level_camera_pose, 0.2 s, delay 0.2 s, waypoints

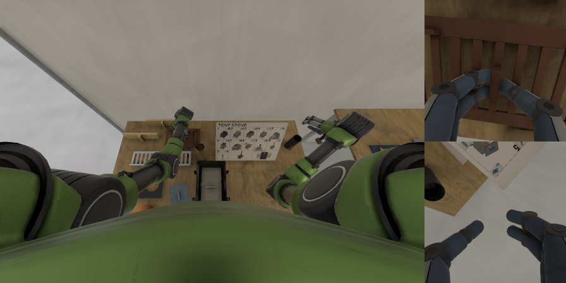R 499 634 379, -25 71 66, -73 -58 36, 29, tips 0 -24 145, 12 23 147, -12 22 146. L -213 910 448, 6 99 -11, -100 6 -2, 5, tips 0 11 144, 12 -11 147, -12 -11 147. Base. Head 0 66. Camera 970, 0 91 41, 100 0 0
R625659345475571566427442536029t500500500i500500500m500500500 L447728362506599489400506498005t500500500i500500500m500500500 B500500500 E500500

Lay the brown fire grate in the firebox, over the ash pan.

R625659345475571566427442536030t500499500 L452706364505599489400505498000t500473483i500524488m500524488 B499500500
